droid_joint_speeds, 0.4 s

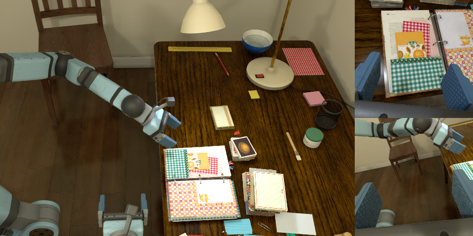R joints 29 18 -16 107 -78 74 -46, 555 -108 261, -3 100 -7, 100 2 -5, 94. L joints 52 42 -58 102 -150 57 43, 714 227 143, 77 -20 -60, -25 -97 0, 82. Torso joints 219. Camera 612 -672 1169, 9 69 -72, 100 -8 5

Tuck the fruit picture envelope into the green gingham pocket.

done
